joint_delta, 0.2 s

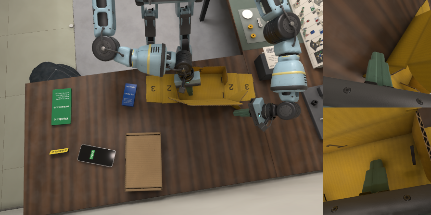R joints 83 11 -87 93 42 -73 89, 477 62 17, 32 23 -92, -3 -97 -25, 0. L joints 93 28 -81 32 125 -86 -59, 602 251 60, -18 -68 -71, -76 -37 54, 0. Torso joints 430. Base. Camera 810 -111 1008, -26 3 -96, 8 100 1

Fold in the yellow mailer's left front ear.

R493496494484498510496500 L489464504454492507482500 B500500500
